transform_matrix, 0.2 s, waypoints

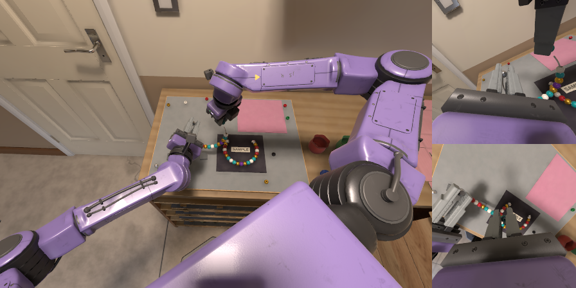R 451 -275 986, 23 -7 -97, 15 -98 11, 14. L 494 -193 972, 72 -68 -14, -63 -56 -54, 13. Base. Head -32 58. Camera 108 -37 1503, 44 -28 -85, -54 -84 0
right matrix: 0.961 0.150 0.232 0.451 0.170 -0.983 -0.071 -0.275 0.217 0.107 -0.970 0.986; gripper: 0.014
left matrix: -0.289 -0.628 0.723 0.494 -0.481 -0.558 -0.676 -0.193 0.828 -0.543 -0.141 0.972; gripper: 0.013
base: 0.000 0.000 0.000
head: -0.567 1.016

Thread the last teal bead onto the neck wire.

right matrix: 0.961 0.149 0.234 0.444 0.168 -0.984 -0.065 -0.276 0.221 0.102 -0.970 0.972; gripper: 0.000
left matrix: -0.288 -0.628 0.723 0.494 -0.480 -0.558 -0.677 -0.193 0.829 -0.542 -0.141 0.972; gripper: 0.000
